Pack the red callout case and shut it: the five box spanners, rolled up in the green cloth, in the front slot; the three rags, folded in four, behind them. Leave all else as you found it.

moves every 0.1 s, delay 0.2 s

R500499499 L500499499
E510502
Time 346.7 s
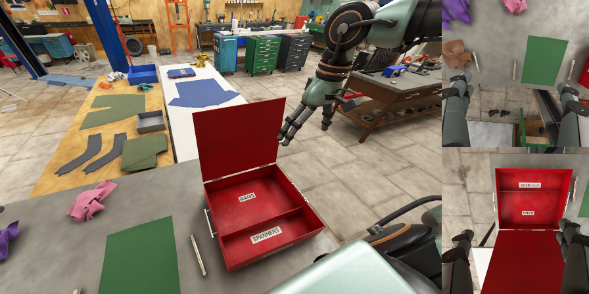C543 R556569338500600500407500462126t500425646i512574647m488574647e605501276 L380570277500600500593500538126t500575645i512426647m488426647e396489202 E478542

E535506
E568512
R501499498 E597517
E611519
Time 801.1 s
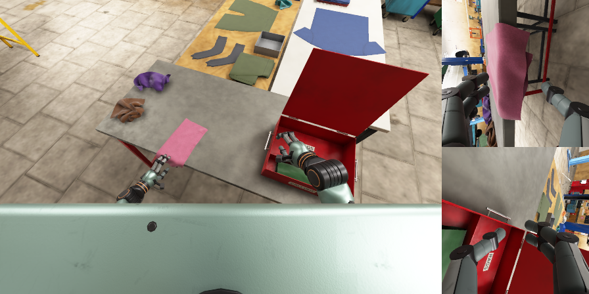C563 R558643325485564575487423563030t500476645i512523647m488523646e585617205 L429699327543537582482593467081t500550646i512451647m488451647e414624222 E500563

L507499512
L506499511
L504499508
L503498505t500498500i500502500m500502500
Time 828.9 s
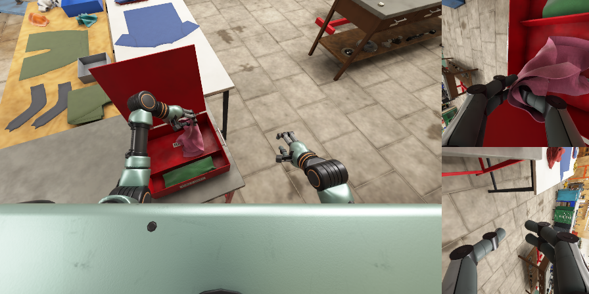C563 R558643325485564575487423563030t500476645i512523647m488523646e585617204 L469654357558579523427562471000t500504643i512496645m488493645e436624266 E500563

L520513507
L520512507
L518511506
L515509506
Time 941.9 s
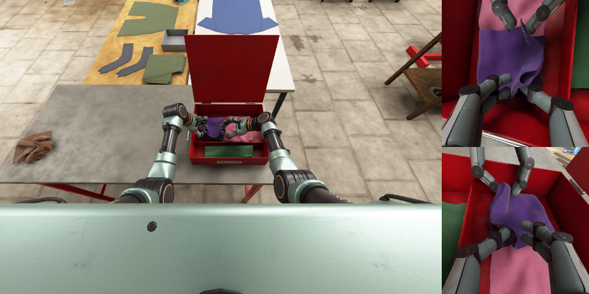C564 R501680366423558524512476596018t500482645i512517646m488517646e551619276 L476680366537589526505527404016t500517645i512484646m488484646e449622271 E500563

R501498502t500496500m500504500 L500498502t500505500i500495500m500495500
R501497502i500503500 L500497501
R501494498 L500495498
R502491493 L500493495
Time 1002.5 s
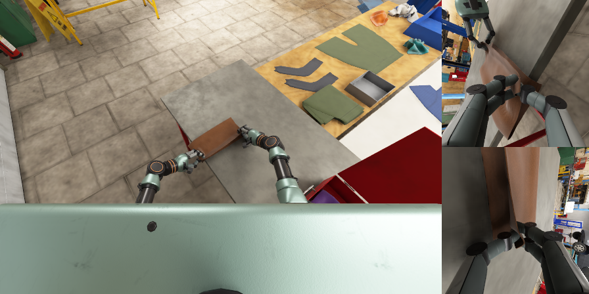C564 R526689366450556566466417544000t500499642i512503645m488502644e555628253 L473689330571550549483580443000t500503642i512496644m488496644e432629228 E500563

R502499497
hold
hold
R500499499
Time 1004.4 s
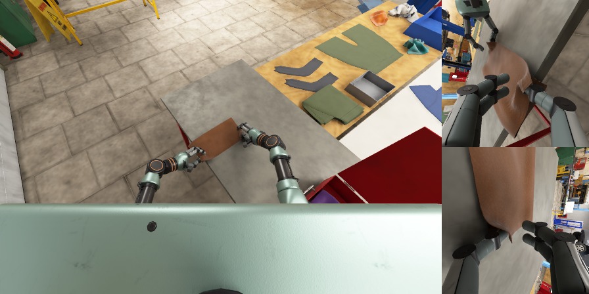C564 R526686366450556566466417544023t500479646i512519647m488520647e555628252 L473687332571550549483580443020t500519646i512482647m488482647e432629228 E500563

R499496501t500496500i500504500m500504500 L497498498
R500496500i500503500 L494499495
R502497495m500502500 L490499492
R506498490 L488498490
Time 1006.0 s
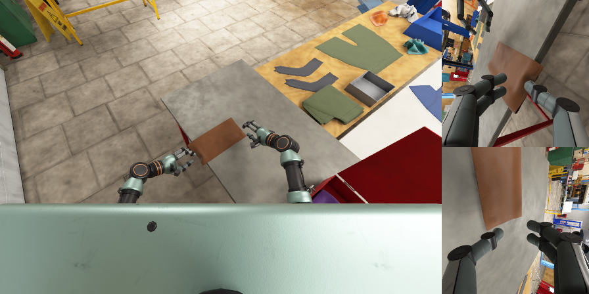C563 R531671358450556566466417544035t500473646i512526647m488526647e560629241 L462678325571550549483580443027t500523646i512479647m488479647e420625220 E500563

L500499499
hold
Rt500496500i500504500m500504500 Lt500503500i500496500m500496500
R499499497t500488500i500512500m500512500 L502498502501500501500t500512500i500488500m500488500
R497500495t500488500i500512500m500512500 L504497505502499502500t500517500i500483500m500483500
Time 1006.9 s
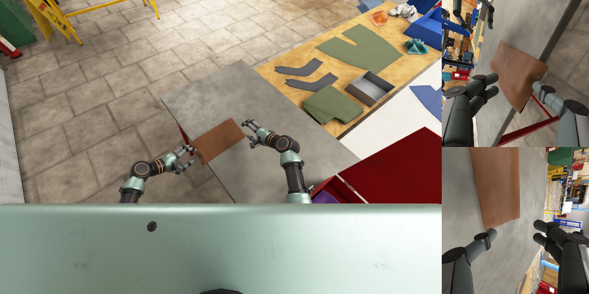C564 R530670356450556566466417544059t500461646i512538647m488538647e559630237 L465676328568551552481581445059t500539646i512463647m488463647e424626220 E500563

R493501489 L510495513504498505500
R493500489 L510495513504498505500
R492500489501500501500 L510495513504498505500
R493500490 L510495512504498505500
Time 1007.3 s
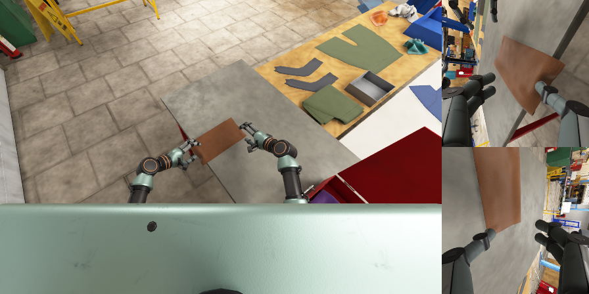C563 R527671352449555566467416544061t500460646i512539647m488539647e555629233 L469675334563553557476583450062t500540646i512461647m488461647e432628223 E500563

R493501489 L510495512505498505500
R493500489 L510495512505498505500
R493501490 L508496511504498505500
R494500492501499501500 L507496509503499504500
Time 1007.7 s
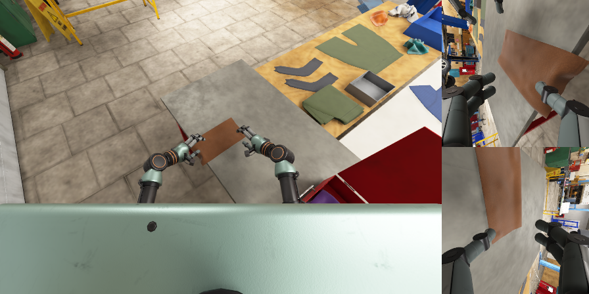C563 R523671347449554567467416543061t500460646i512539647m488539647e552629229 L473673340557553563471585455062t500540646i512461647m488461647e440628225 E500563

R496500493 L506497507502499503500
R497500495 L504498504502499502500
R498499497 L502499501
hold
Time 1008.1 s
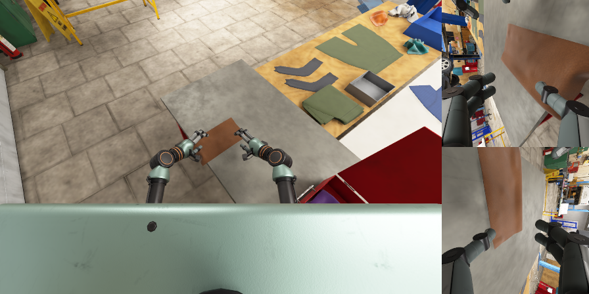C563 R521672344448553567468415542061t500460646i512539647m488539647e551629226 L476672344553553566467585458062t500540646i512461647m488461647e445628227 E500563

hold
hold
B500502499
B499507494
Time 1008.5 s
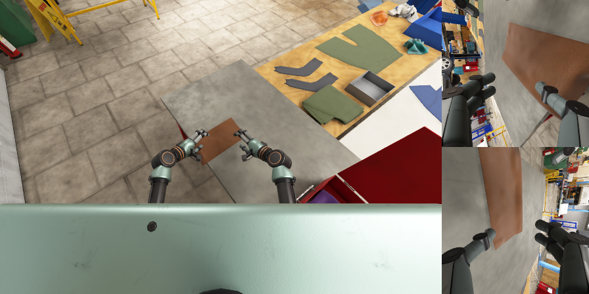C563 R521672344448553567468415542061t500460646i512539647m488539647e550629226 L476672344553553567467585459062t500540646i512461647m488461647e445628227 E500563

B497514488
B496521482
B494528476
B493534470
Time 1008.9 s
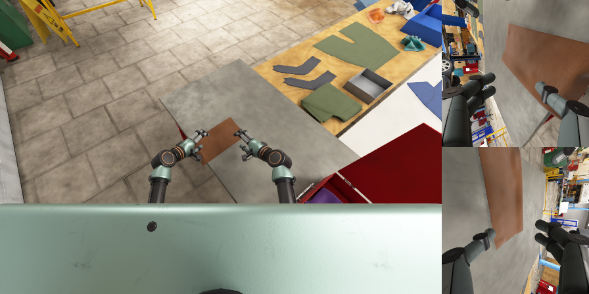C564 R520672344448553567468415542061t500460646i512539647m488539647e549629226 L475672344552553566467585459062t500540646i512461647m488461647e444628226 E500563

B492540464
B491546459
B491551455
L499499500 B490556450
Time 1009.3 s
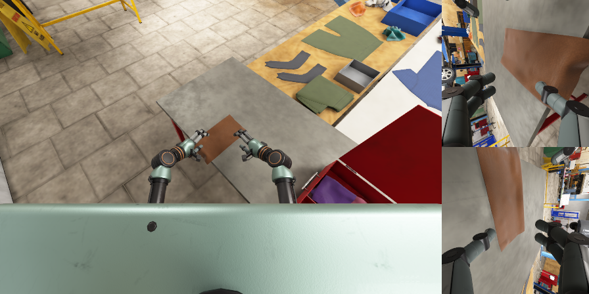C563 R521672344448553567468415542061t500460646i512539647m488539647e550629226 L476672344553553567467585459062t500540646i512461647m488461647e445628227 E500563

B490559447
B489562445
B488566442
B488569438
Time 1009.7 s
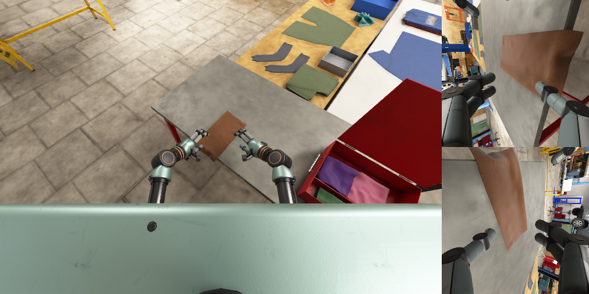C563 R521672344448553567468415542061t500460646i512539647m488539647e551629227 L476672345553553567467585459062t500540646i512461647m488461647e445628227 E500563

B488571436
B488571437
B488571438
B488571437
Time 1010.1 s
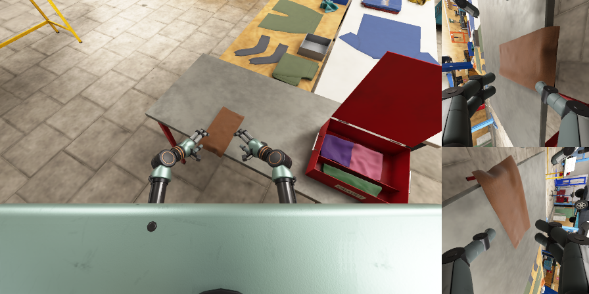C563 R521672344448553567468415542061t500460646i512539647m488539647e551629227 L476672345553553567467585459062t500540646i512461647m488461647e446628227 E500563

B489570438
B489566441
B489564443
B489560446
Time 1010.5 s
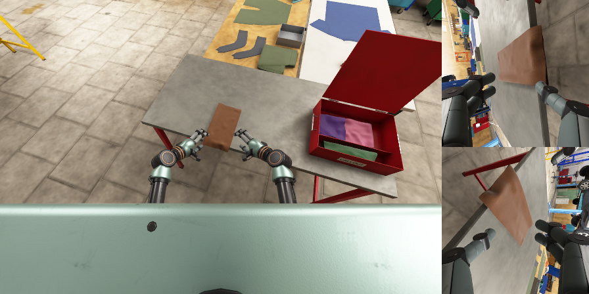C563 R521672344448553567468415542061t500460646i512539647m488539647e551629227 L476672345553553567467585459062t500540646i512461647m488461647e446628227 E500563

B490557450
B491552454
B491547458
B492541463
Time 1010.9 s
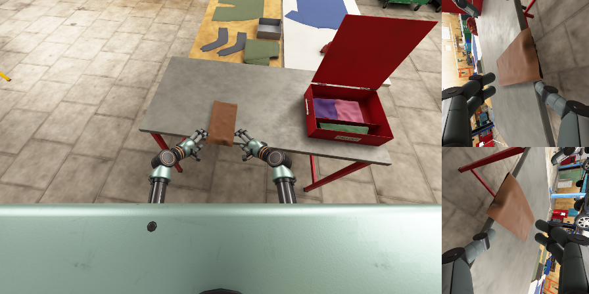C563 R521672344448553567468415542061t500460646i512539647m488539647e551629227 L476672345553553567467585459062t500540646i512461647m488461647e446628227 E500563

B493535468
B494528474
B495522480
B497516486
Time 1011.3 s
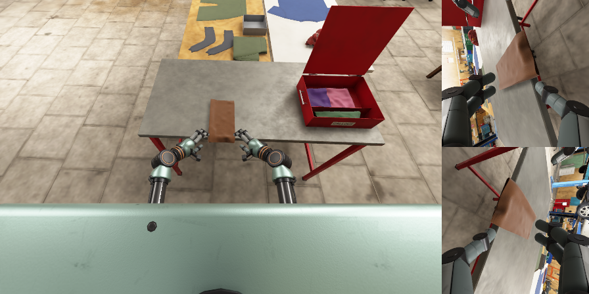C563 R521672344448553567468415542061t500460646i512539647m488539647e552629227 L477672344553553566467585459062t500540646i512461647m488461647e446628227 E500563

B498509493
hold
hold
hold
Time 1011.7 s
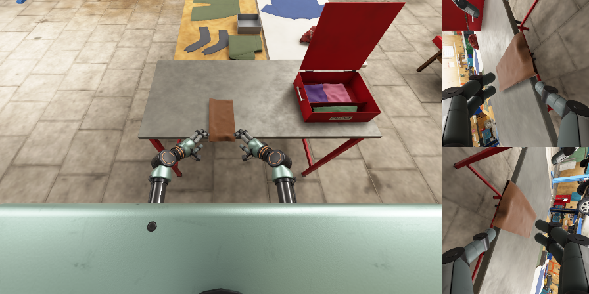C563 R521672344448553567468415542061t500460646i512539647m488539647e551629226 L476672344553553566467585459062t500540646i512461647m488461647e446628227 E500563

hold
hold
hold
R499505499 L499505499
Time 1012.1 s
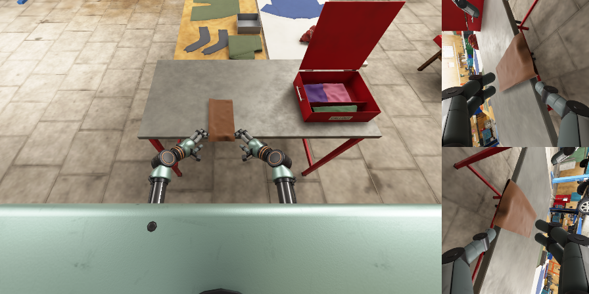C563 R521672344448553567468415542061t500460646i512539647m488539647e550629226 L476672344553553566467585459062t500540646i512461647m488461647e445628227 E500563

R500513499 L500513499
R501520500501500500500 L501520500
R501525501 L501525501501500499500
R501527501501501500500 L500527502
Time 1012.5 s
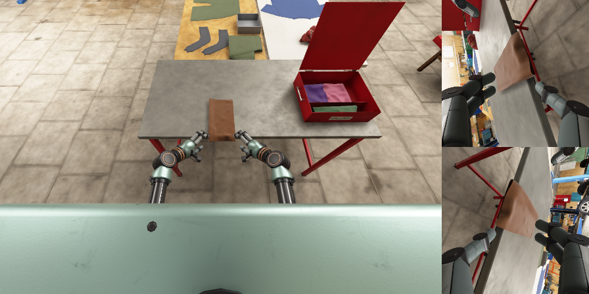C563 R521677344448552567468415541061t500460646i512539647m488539647e551629228 L476677345553553566467585459062t500540646i512461647m488461647e445629228 E500563

R500525502 L500526502
R499524503 L501524503501500500500
R498523504501500500500 L502523504501500499500
R496519506501500501500 L505519507
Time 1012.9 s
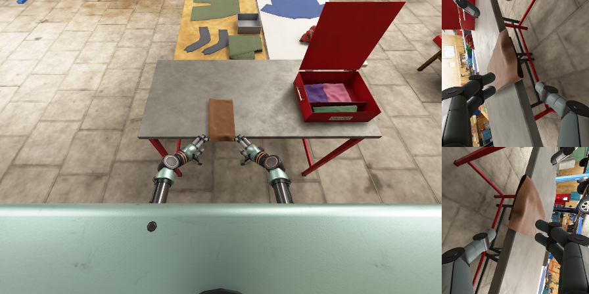C563 R521689346448552568468414541061t500460646i512539647m488539647e552629232 L477689346553551567468586460062t500540646i512461647m488461647e444629233 E500563

R493516508501500501500 L507516508
R493512508 L507512507501500500500
R495508505 L505508505
R497503501 L503503502
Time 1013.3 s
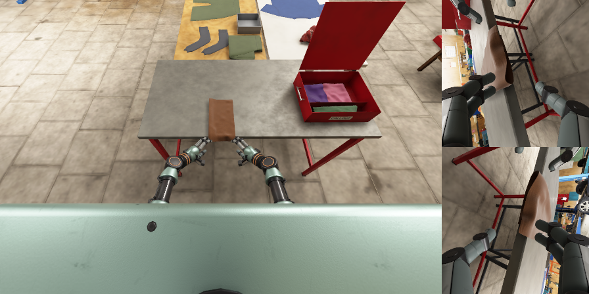C564 R518696349448550569469413540061t500460646i512539647m488539647e551629238 L479696349554550568469586461062t500540646i512461647m488461647e444629239 E500563

hold
hold
hold
hold
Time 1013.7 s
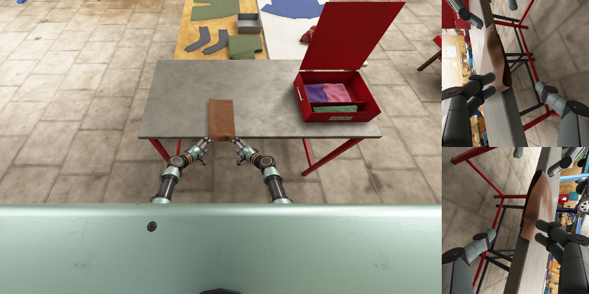C563 R518697350448550569469414540061t500460646i512539647m488539647e551629240 L480697350554550568469587461062t500540646i512461647m488461647e445629241 E500563

hold
R501499500
hold
hold
hold
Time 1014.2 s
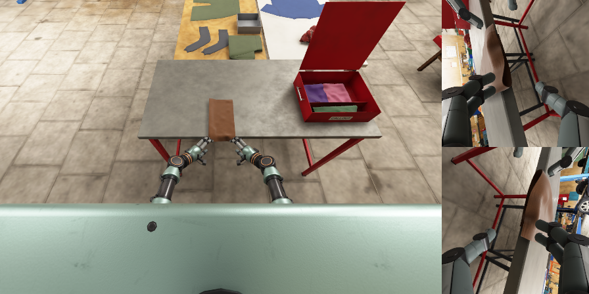C564 R518697350448550569469414540061t500460646i512539647m488539647e551629240 L480697350554550568469587461062t500540646i512461647m488461647e445629241 E500563

R497500502 L502499502500500499500
R493500506501500501500 L504499507
R489499511 L506500512
R486499514 L507500515501500500500
R485499515 L509499516501500499500
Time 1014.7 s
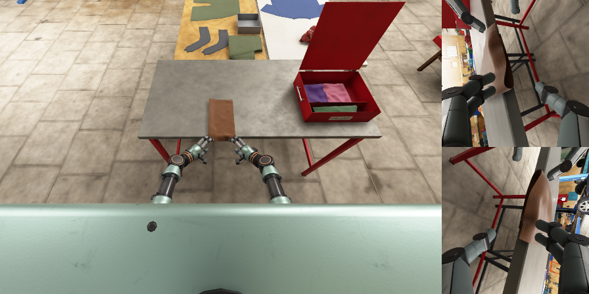C563 R515697353447549569470413539061t500460646i512539647m488539647e549629243 L481697353554550568469587461062t500540646i512461647m488461647e446629245 E500563

R487499516501500501500 L509499515501500499500
R490498515 L508498513
R491497512501500501500 L508497511501500499500
R493497509 L506497508
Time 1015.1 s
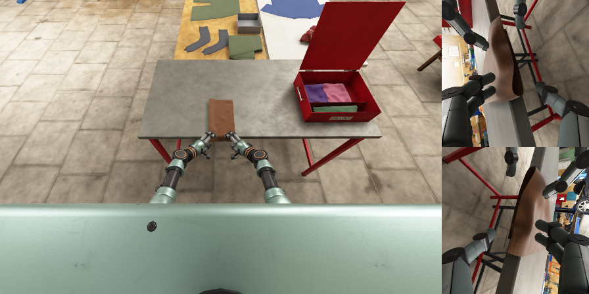C564 R510697360447548570471412538061t500460646i512539647m488539647e547628251 L485697360555548568470588462062t500540646i512461647m488461647e447628252 E500563

R496497506501500500500 L504497505501500500500
R498498503 L502498502501500500500
L501498500
hold
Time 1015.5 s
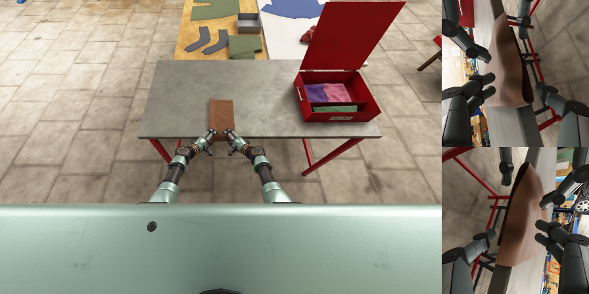C564 R508697363446547570471412537061t500460646i512539647m488539647e546627254 L487697363555547569471588463062t500540646i512461647m488461647e448627255 E500563

Lt500499500
Rt500504500i500497500m500497500 Lt500495499i500504499m500504499
R501499498t500502500i500498500m500498500 Lt500498500i500502500m500502500
Rt500505499i500496499m500496499 Lt500494499i500505499m500505499
Rt500502500i500497500m500497500 Lt500498500i500502500m500503500
R500498499t500505500i500497500m500497500 L499498498t500495500i500503500m500503500
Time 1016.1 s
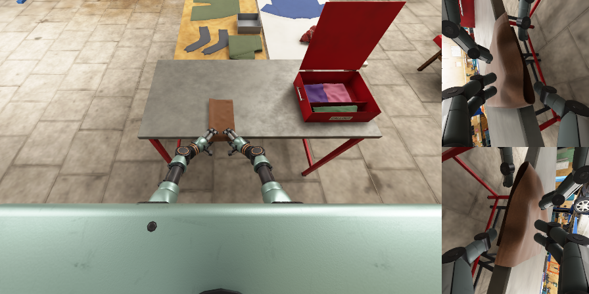C564 R508697363447547570471412537056t500463646i512536646m488536647e546627254 L487697363555547569471588463056t500537645i512464647m488464646e448627255 E500563

Rt500503500i500497500m500497500 Lt500498500i500503500m500502500
R500498499t500505499i500496499m500496499 L499498498t500496500i500504500m500503500
R501497498t500511498i500491499m500491499 Lt500490498i500508499m500508499
Rt500502500i500499500m500499500 L499498498t500499500i500501500m500501500
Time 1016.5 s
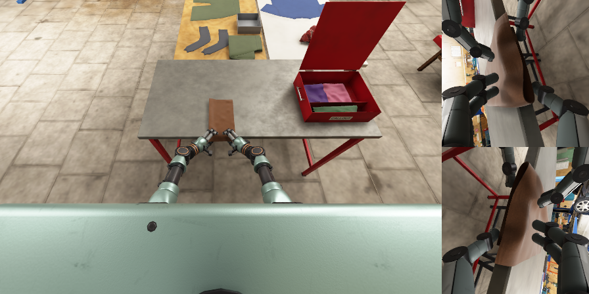C564 R508697363447547570471412537047t500468645i512533646m488533646e546627254 L487696362555547569471588463048t500533645i512468646m488467646e448627254 E500563

R501498498t500507499i500494500m500494500 Lt500493498i500506499m500506499
Rt500509498i500493499m500493499 L499498498t500491498i500508499m500507499
R501498498t500510498i500492499m500492499 L499497498t500490498m500508499
R501497498t500509498i500492499m500492499 Lt500502502i500501501m500500501
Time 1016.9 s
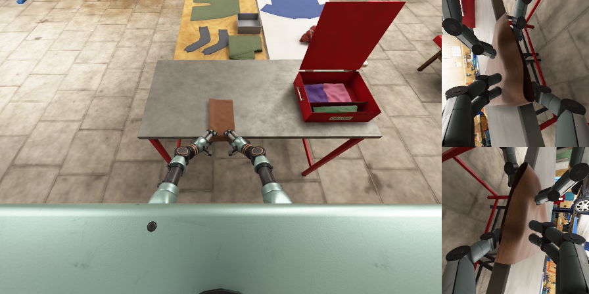C564 R508696362447547570471412537032t500477644i512526646m488526646e546627253 L487696362555547569471588463032t500524643i512474646m488474645e448627254 E500563

Rt500508498i500493499m500493499 L500497498t500498500i500502500m500502500
R501496499t500510497i500493498m500492498 L499497498t500488497i500510498m500509498
R501496498t500512496i500493498m500493498 L499497497t500485495i500512497m500512497
R501495498t500514496i500494499m500494499 Lt500487496m500509498
